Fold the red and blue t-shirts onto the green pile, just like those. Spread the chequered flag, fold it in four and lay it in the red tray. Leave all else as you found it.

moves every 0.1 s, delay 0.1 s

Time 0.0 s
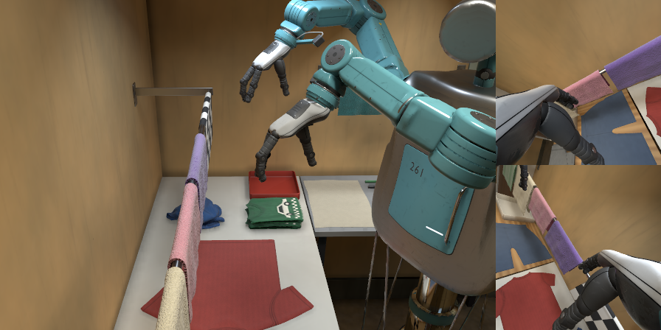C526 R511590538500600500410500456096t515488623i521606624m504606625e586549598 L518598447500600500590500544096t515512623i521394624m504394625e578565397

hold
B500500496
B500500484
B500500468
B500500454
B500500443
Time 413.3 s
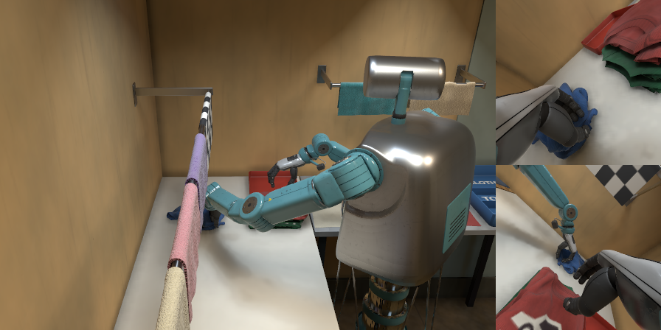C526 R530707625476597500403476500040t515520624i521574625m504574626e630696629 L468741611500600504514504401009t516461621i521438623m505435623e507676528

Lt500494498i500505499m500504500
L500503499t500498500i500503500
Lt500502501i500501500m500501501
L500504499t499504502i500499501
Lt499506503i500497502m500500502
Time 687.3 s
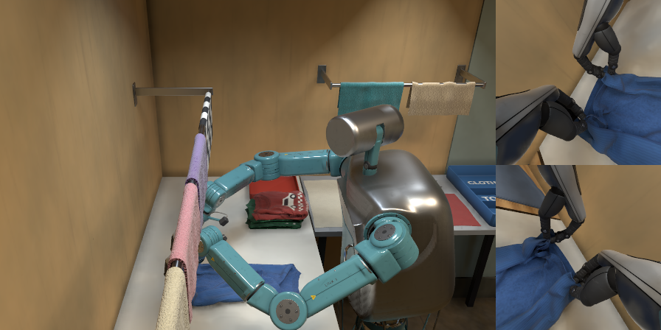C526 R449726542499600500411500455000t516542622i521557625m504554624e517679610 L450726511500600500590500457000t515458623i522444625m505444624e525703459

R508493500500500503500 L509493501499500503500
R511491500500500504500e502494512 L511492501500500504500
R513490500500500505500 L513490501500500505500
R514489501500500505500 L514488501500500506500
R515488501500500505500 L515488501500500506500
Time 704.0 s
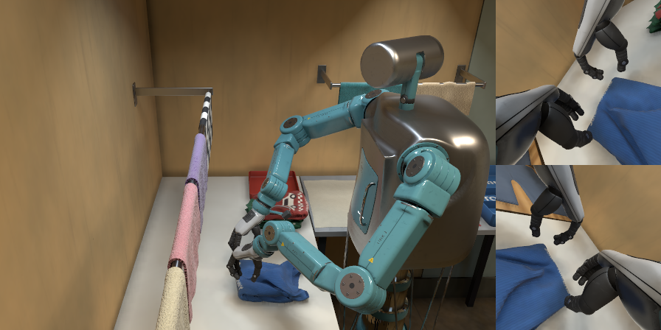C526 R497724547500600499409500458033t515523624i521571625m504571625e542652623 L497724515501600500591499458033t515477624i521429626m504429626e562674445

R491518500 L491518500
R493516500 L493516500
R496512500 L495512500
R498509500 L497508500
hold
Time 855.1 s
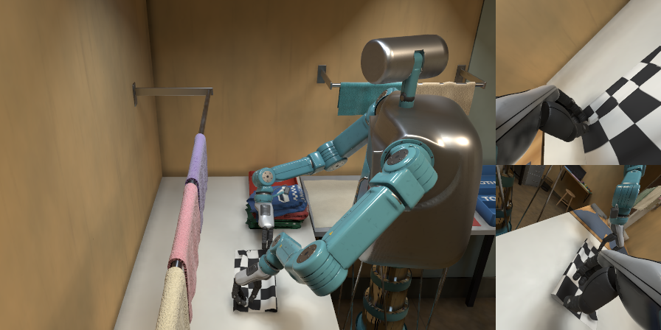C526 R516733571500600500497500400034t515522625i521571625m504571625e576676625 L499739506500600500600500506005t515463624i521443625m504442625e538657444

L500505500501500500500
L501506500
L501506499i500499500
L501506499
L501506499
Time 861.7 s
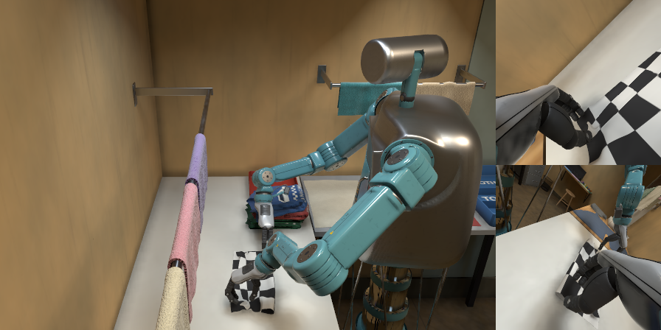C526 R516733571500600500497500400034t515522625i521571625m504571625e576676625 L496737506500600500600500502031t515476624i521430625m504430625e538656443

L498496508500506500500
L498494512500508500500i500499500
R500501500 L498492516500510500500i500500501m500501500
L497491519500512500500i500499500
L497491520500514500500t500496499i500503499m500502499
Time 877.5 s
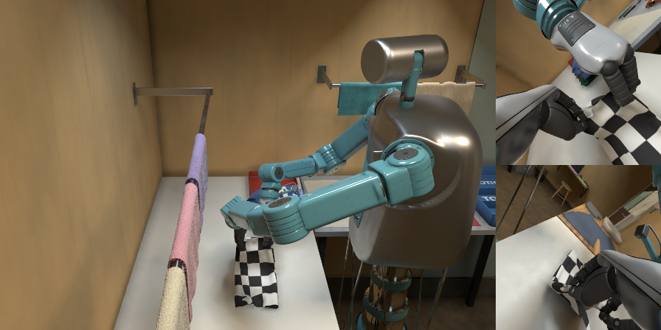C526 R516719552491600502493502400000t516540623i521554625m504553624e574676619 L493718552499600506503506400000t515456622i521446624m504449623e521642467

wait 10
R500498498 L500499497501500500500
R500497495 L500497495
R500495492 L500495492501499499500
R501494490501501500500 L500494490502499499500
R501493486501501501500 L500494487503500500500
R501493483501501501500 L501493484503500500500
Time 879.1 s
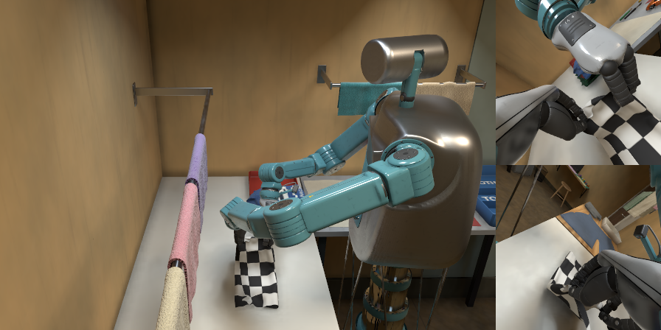C526 R516717549491600503493502400000t516540623i521554625m504553624e573676618 L493717549500600508504508400000t515456622i521446624m504449623e521641463

R500494481501502501500 L500494482503500500500
R500495481501502501500 L500496481504500500500
R500498481501502501500 L500499481504500499500
R501500480502502501500 L500501480503500499500
R501503480502502501500 L501503480503500500500e509504483
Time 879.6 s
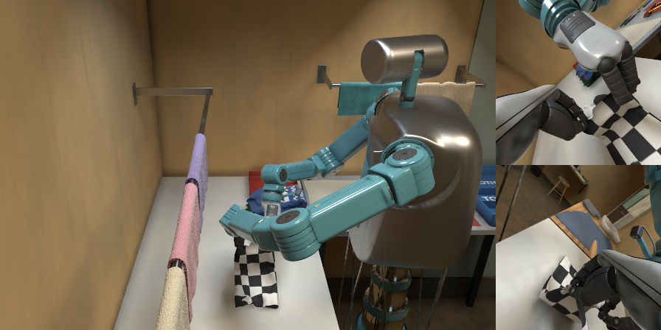C526 R516714540490599505490504401000t516540623i521554625m504553624e570676611 L493714540500599514504514401000t515456622i521446624m504449623e525643453

R500504480502502501500 L501505480504500500500e510505483
R500507480502502501500 L501507479504500500500
R500508480502503501500 L500508480504500500500
R501509482502503501500 L500510481504500500500
R501510483502502502500e497497488 L500511483504500500500
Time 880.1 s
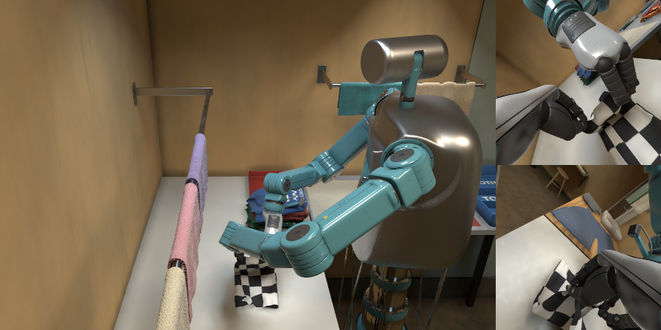C526 R516717530489599509485508401000t516540623i521554625m504553624e568676602 L493717529500598521504521402000t515456622i521446624m504449623e531646444

R501512485502502502500e494494492 L500512485504500500500
R500513487502502501500e492493494 L500513487504500500500
R500513490502502501500e494495494 L500514489503500500500
R500511492502502501500e495496495 L500512491502500500500
R501508494e496497497 L500509495502500500500
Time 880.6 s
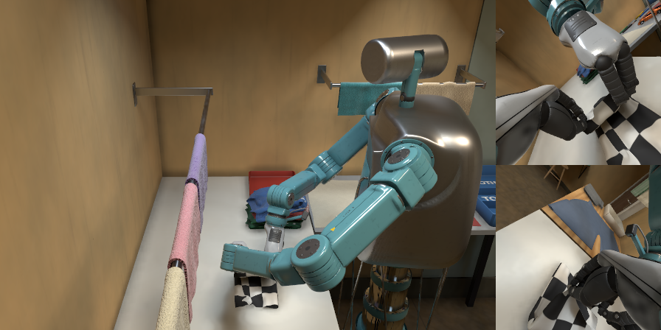C526 R516723522487598514481511402000t516540623i521554625m504553624e566674597 L493723522500596527504527404000t515456622i521446624m504449623e536652441

R500506496e497497498 L500506497
Re498498500
hold
L500500500
hold
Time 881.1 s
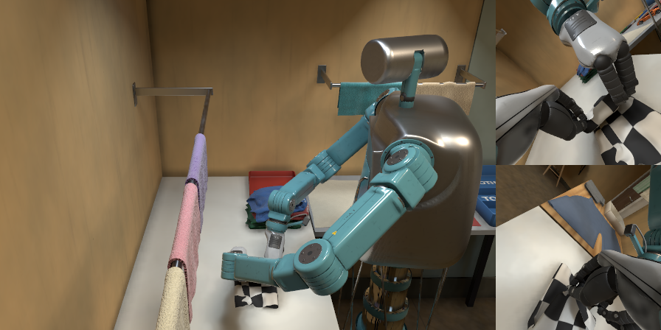C526 R516726521487598515480512403000t516540623i521554625m504553624e564673597 L493726520500596529504529404000t515456622i521446624m504449623e538655441

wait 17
R501503498501501500500 L500503498501500500500
R501506496502501501500e497496496 L501505496502499500500
R502509493503501501500e493493494 L501509493503499500500
R502511492503500501500e492491492 L501511491504500500500
R501513492503501500500e492491490 L501513491505500500500
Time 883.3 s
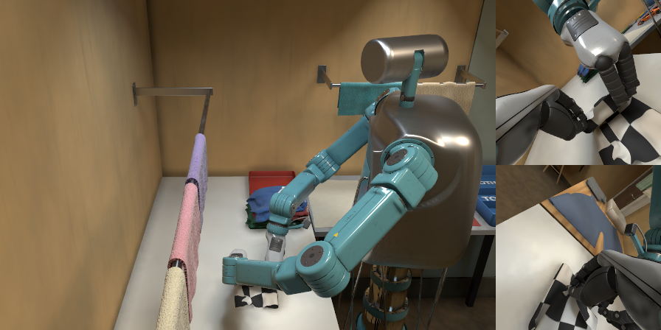C526 R517728519486597518479515403000t516540623i521554625m504553624e563671595 L493728519500595531505531405000t515456622i521446624m504449623e539656441

R500513492503501500500e492491488 L501513492505500501500
R500513493504501500500e494492487 L501514493504500500500
R500513493504500500500e497494485 L500514493504500500500
R500511495503500500500 L500512495503500500500
R501508496502500500500 L500508497502500500500
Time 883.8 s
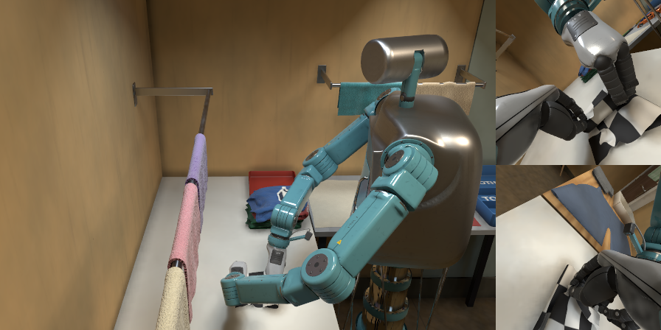C526 R517735515486596524478521405000t516540623i521554625m504553624e560667588 L493735515500592539504539408000t515456622i521447624m504449623e543663443

R501504498 L500504499
hold
hold
hold
hold
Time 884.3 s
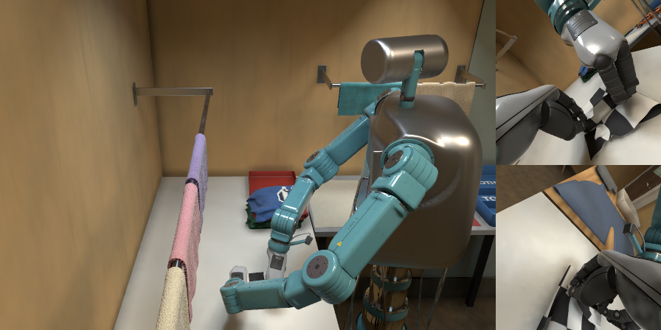C526 R517737514486596526478523405000t516540623i521554625m504553624e560667586 L494737514500591541504541409000t515456622i521447624m504449623e543664445

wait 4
R499500499498501500500 L500500499498500501500
R499499499496501500500t501513496i500491497m500498499 L500500498496500501500t501490496i499508497m501500500
R499499499495500500500t500503499i500499499m500503500 L500501498495500500500t501500500i499500499m500495501
R499499498495500500500t499496501i500503500m500505501 L500501498495500500500t500507502i500496501m500493502
R499499497494500500500t499489501i500510501m500510501 L500501498494500500500t500514502i500490501m500488502
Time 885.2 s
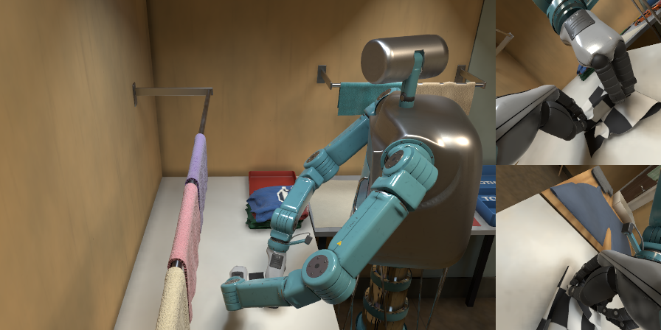C526 R517737514486597522477518404000t516540623i521554625m504554624e561668587 L493737513499593537504537407000t515456622i521446624m504448623e543663443

R499499497493500500500t499492501i500506501m500504501 L501501497492500500500t500511502i500494501m500494501
R499499498493499500500t500491501i500508501m500507501 L500501497491500500500t500510501i500492501m500493501
R499499498494499500500t500497500i500502500m500502500 L500501497492500500500t500503500i500498500m500498500
R499499498494499500500t500493500i500506500m500507500 L500501497492500500500t500506500i500494500m500493500
R499500498493499500500t500499500i500501500m500501500e499499507 L500501496492500499500t500501500i500499500m500498500
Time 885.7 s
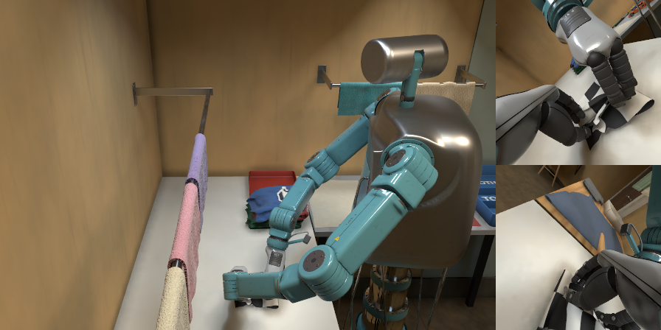C526 R516736512486598511478507403019t515530624i521564626m504564626e562670590 L494738512499597524504524403019t515470624i521436626m504436625e540659442

R499500498493499500500t500494500i500506500m500506500 L500501495491500499500t500506500i500494500m500494500
R499499498494499500500t500498500i500502500m500502500 L500501495492500500500t500502500i500498500m500498500
R499499497495500500500t500494500i500506500m500506500 L501501495494500500500t500505500i500495500m500495500
R498499497496500501500t500498500i500501500m500501500 L501501494495499500500t500502500i500498500m500498500e495491498
R498500497497500500500t500495500i500505500m500505500 L500500493496499500500t500504500i500496500m500497500
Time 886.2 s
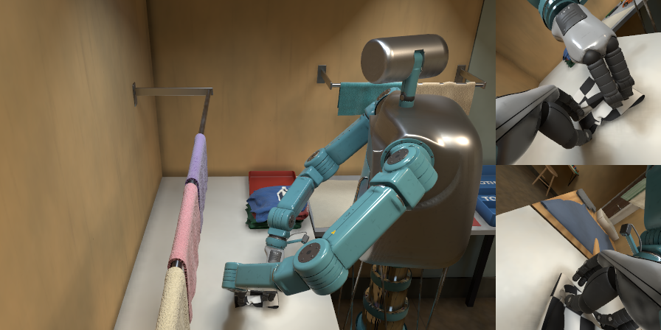C526 R516736510486599500479497402030t515524624i521570626m504570626e562670593 L494739508500599510504510401030t515475624i521431626m504430625e537654441

R498500497497500500500t500498500i500502500m500502500 L499500492496499500500i500498500
R499500495497500501500t501495500i500504500m500504500 L500501491496499500500t500503500i500498500m500498500
R499499495497500501500t501498500i500501500m500501500e498498500 L500500490497499500500t500502500i500498500m500498500
R498499495497500501500t500496500i500504500m500504500 L500500490497499500500t500502500
R497499496497500501500t500497500 L500500490497499499500
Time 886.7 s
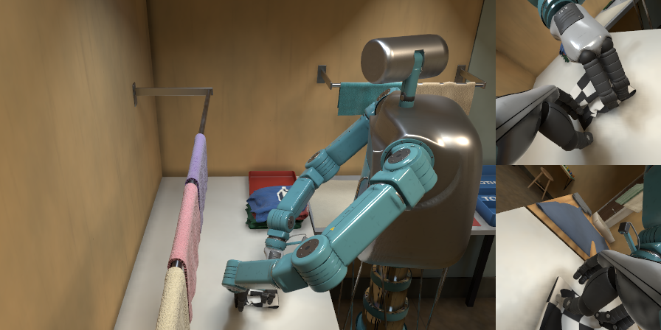C526 R515735508485599494479491403040t515519624i521574626m504575626e562670593 L494739504499600503506503400038t515479624i521427626m504427625e536651440

R498500495497501500500 L499500489498498500500
R498499495498502500500 L499499489499497500500
R498500494498502500500 L500499489500497500500
R497500494498502500500 L499499489500497500500
R497500494498502500500 L499499488500497500500
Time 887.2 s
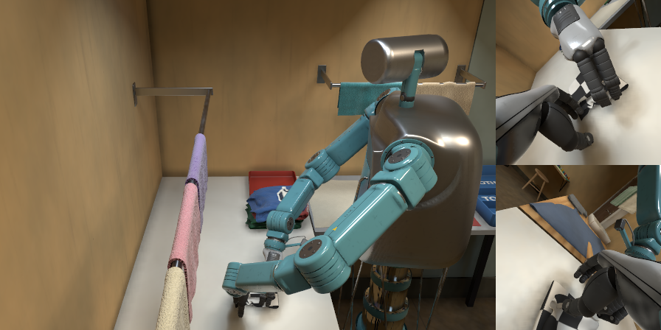C526 R513735505484598490477486404046t515516624i521577626m504578626e562670590 L493738498500600500511500401040t515481624i521426626m504426625e538649436

R497499494498502500500 L499498489500496500500
R497500494498502500500 L500497491500496500500
R497500494498502501500 L499496492500495500500
R497499494498502501500 L499493493500494500500
R497499495499503500500 L499491492500494500500
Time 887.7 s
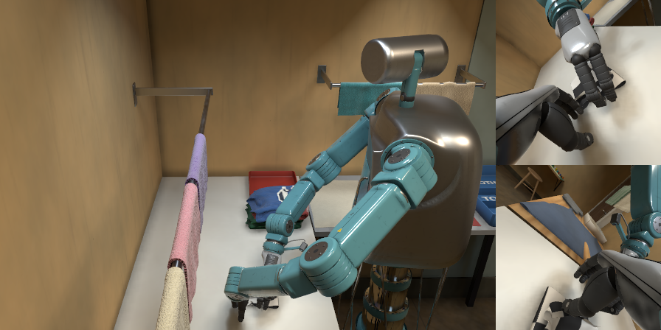C526 R512735502483598487474483405046t515516624i521577626m504578626e563670588 L493737493499600500517500402040t515481624i521426626m504426625e540648433

R498500495499502500500 L499489493500495500500
R499500495499502500500e497497496 L498486493500494500500
R499500496e495495497 L498484495500494500500
R498499497500501500500e496495497 L499483495500494500500
R498499497500502500500e498497496 L498482495500495500500
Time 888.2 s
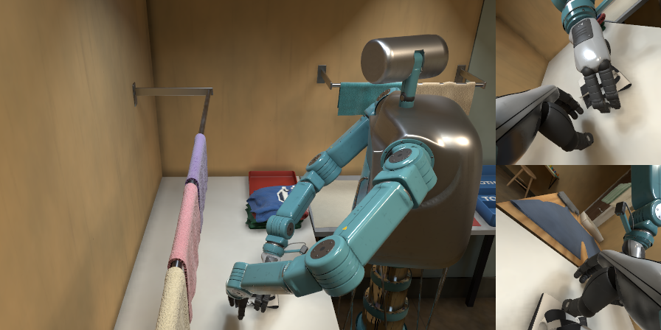C526 R511735500483597486471481406046t515516624i521577626m504578626e562669586 L492731489499600500528500404040t515481624i521426626m504426625e542643428

R499499497e500499496 L498482496500495499500
R499500498e500500497 L499488498
L499495500500499500500
L500500500
hold
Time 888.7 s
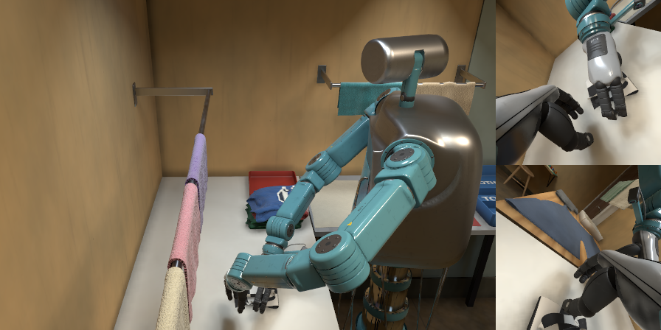C526 R510735498483598486469481407046t515516624i521577626m504578626e562668584 L491724488500600500534500406040t515481624i521426626m504426625e543638425

hold
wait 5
R501496500 L500500500500499500500e498496500
R501491500i500499500m500499500 L500500500500497500500i500499500m500499500
R501484502500500499500 L500499500500495500500
R501480503500499499500t500502500 L500499500500494500500t500501500m500499500
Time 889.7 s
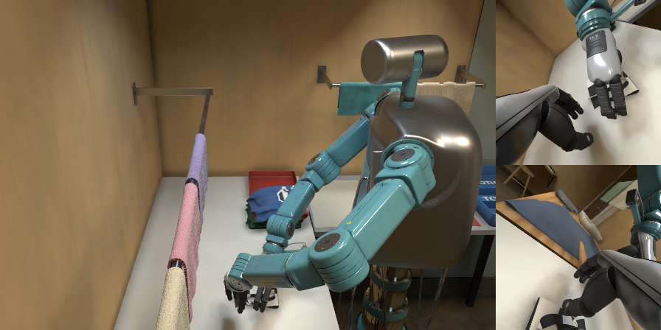C526 R510733498483597486469481407046t515516624i521577626m504578626e561669586 L491724488500600500536500407040t515481624i521426626m504426625e543637425

R501479506500499499500t500501500 L500499500500493500500
R501480509500498498500t500502500i500498500m500498500 L500499501500491500500t500502500i500499500m500499500
R501485515501498498500t500504500i500496500 L500499501500490500500
R501489520501497498500t500502500i500498500m500498500 L501499501500490500500t501502500i500498500m500498500
R501492526501497498500t500504499i500497499m500498499 L501499500500490500500m500499500
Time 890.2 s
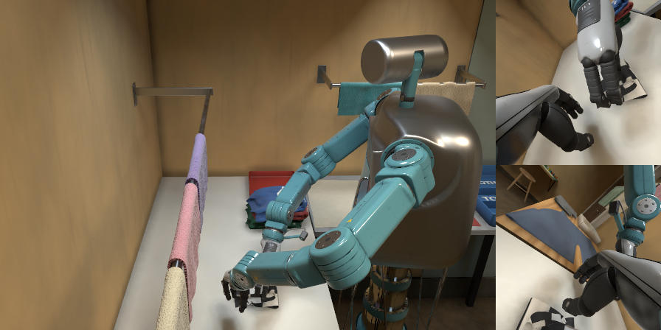C526 R511723503485598486471482406042t515518624i521575626m504575626e559667593 L491723488500600500549500413043t515482624i521424626m504424625e543635424

R500493531502497498500t500499500i500499500m500499500 L501499500500489500500m500499500
R500494535502497498500t499500500m500499500 L502499501500489499500t500501500
R500495536502497497500t500500501m500498500 L502498503500489500500t500501500i500499500m500499500
R499497536t500504500i500498500m500499500 L502498504500490500500
R499498535501498498500t500502500i500499500m500498500e501492528 L502497505500490500500t500501500i500499500m500499500
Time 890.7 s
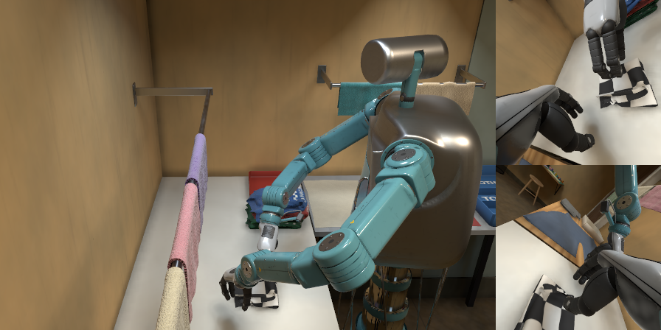C526 R512719519489599488475486404038t515520624i521573626m504573625e558664608 L492723488500600499565499424046t515484624i521423626m504423625e545635423

R499500534501497497500m500499500 L502498505500489500500t500501500m500499500
R499501532502496497500i500499500 L503498506500489500500t500502500i500499500m500499500
R498502531502497497500m500499500 L503499507501489500500m500499500
R497503531501497498500m499500500 L503498508500490500500i500499500m500499500
R496505531501497498500t500504499i500497499m500499499 L504499510500490500500
